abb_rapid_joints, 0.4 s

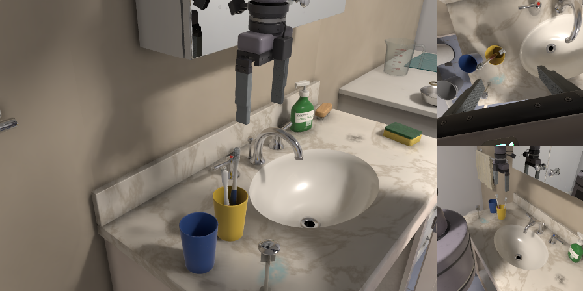R joints -29 36 92 -16 59 9, 477 245 1141, 2 1 -100, 7 -100 -1, 110. Torso joints 311. Camera 58 836 1447, 59 -66 -48, -75 -67 0
MoveAbsJ [-28.9,36.2,91.8,-16.2,59.5,9.0], vmax, fine, tool0;
g_MoveTo 110.0;
Set_torso [311.1];

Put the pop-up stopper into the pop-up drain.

MoveAbsJ [-34.9,34.6,101.7,-11.4,44.9,4.2], vmax, fine, tool0;
g_MoveTo 94.0;
